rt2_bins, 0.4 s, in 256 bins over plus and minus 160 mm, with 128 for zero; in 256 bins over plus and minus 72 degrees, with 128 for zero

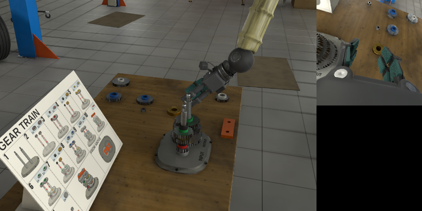R 724 -266 107, 69 -19 -70, -28 -96 -1, 63. Base. Camera 885 859 688, -3 -88 -48, -100 3 1

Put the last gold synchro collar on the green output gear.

0 167 81 110 128 128 128 111 128 128 128
